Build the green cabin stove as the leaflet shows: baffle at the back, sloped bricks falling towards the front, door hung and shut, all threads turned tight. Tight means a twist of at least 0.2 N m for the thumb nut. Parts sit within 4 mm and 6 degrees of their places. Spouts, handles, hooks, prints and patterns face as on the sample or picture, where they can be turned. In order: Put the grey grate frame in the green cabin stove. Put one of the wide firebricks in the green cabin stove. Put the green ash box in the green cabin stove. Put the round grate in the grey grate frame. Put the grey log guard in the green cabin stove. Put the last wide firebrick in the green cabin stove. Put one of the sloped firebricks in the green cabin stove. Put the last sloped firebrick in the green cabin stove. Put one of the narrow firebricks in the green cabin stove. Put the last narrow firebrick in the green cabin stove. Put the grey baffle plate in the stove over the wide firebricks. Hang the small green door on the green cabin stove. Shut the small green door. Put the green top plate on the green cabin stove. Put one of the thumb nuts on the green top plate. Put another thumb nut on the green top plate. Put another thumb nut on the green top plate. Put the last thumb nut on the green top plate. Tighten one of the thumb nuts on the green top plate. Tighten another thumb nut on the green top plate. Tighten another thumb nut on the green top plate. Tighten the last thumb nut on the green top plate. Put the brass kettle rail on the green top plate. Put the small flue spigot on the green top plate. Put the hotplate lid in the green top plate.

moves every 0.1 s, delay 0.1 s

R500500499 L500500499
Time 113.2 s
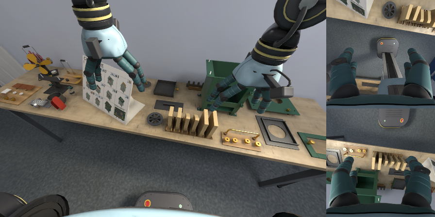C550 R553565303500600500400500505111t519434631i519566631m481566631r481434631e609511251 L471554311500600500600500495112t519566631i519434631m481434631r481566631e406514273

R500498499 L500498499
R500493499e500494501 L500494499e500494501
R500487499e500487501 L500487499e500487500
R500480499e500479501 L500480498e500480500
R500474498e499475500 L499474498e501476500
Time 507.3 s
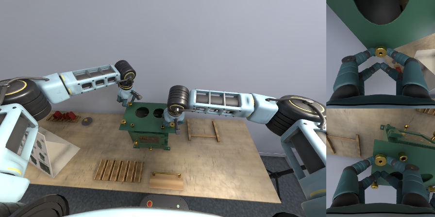C550 R513625326497597526401501487018t519483630i519518631m481506628r481493628e587566291 L451625358478597514447500415018t518517630i519483630m481493627r481505627e413557294

R499498498500485500500t500496500i500504500m500504500r500496500 L500498497500485500500t500504500i500496500m500496500r500504500
R498498498500473500500t500494500i500505499m500511501r500490501 L499497496500473500500t501505500i500494500m500491501r500510501
R496497497500461500500i500505499m500512502r500488502 L499497494500460500500t501506500i500495500m500489503r500512503
R495497496500449500500t500498500i500502499m500511502r500489502 L499497492500449500500t500502500i500497500m500489503r500512503
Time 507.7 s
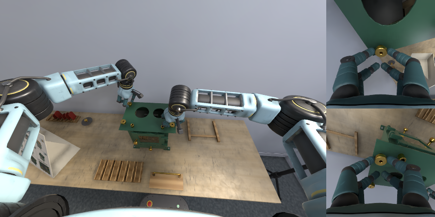C550 R512624326493597525404500472026t519479631i519521631m481510628r481489628e589566290 L451624358477597510462500408026t518522631i519479631m481489627r481510627e414557294

R494497495500440500500i500501500m500508502r500492502 L500497491500440500500m500492502r500509502
R495498494500435500500e506496497 L501498490500435500500m500495501e517502508
R496498492500432500500m500503501 L503499490499433500500m500497501r500503501
R497499491500432501500 L505499491499432500500m500498501r500502501
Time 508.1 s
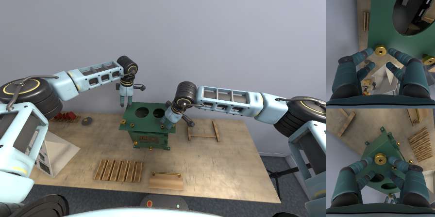C550 R510624325481597517434500425031t519477631i519524631m481521630r481479630e592565289 L450623355475597496517500402031t518524631i519477631m481479630r481521630e419559297

R499499490500431501500 L506499492500432501500
R500499490500431501500m500501500 L507499493500432501500
R502499490500431500500 L508499494500432500500
R504499491500432500500r500499500 L508499496500432500500
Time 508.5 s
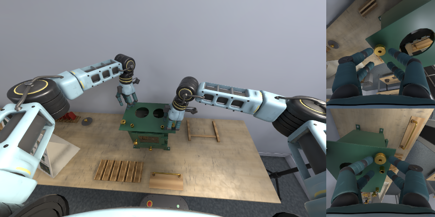C550 R509624321475597495519500402031t519477631i519524631m481523631r481477631e591565289 L452624352488597477589500454031t518524631i519476631m481477631r481524631e422560298

R505499491500432500500 L508499498500431500500
R506500493500431500500 L508500500500432500500
R508500495500431500500 L508499502500432500500
R509499497500431500500 L507499504500432500500
